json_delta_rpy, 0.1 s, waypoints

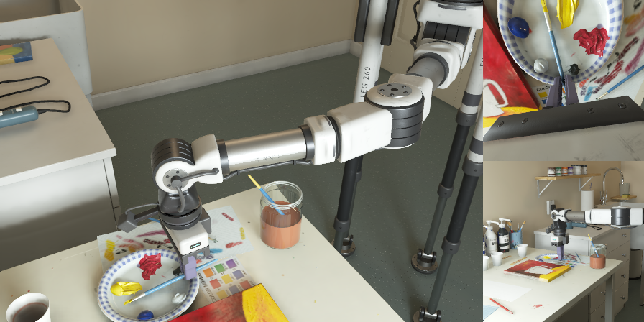R 787 -383 29, -2 2 -100, -71 -70 0, 8. Camera 1333 -111 675, -78 -25 -57, -30 95 0

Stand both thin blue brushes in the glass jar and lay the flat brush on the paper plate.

{"arm": {"position": {"x": 0.0, "y": 0.0, "z": 1.0}, "rotation": {"roll": 0.3, "pitch": -0.2, "yaw": 0.6}, "grip": 0.15}}
